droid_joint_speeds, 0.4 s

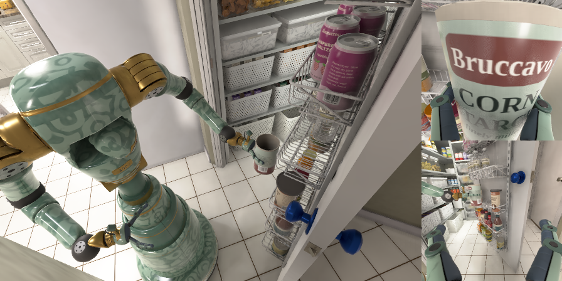R joints -33 17 -7 118 108 -52 -14, 209 -32 177, 41 91 0, 91 -41 0, 83, tips 0 -61 89, 0 61 90. L joints -39 39 9 96 56 29 79, 282 410 143, 98 19 -7, 19 -98 0, 72, tips 0 47 97, 0 -37 97. Torso joints 397. Camera 541 -22 736, -56 41 -72, 68 72 -11

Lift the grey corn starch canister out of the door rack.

[0.00, 0.00, 0.00, 0.00, 0.00, 0.00, 0.00, 0.00, 0.000, 0.000, 0.000, 0.000, 0.000, 0.000, 0.08, 0.18, -0.47, 0.27, -0.29, 0.01, 0.04, 0.31, 0.000, 0.000, 0.000, 0.000, 0.000, 0.000, 0.000]
